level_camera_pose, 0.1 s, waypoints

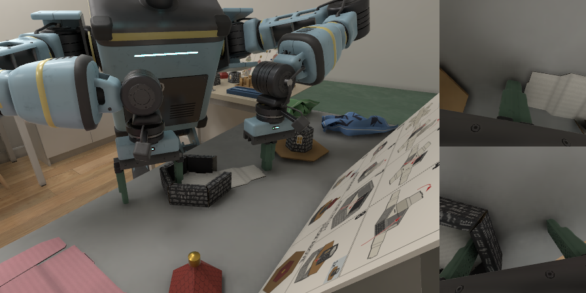R -144 321 456, -3 100 -1, -92 -3 -40, 99. L 112 325 564, 0 100 0, -92 0 -39, 0. Base. Camera 337, -1 44 90, 100 1 0
R464580364497600499408497460099 L528581391500600500408500461000 B500500500

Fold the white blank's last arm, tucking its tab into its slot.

R464581364496600499407496462100 L527581390502600500408502462000 B499500500
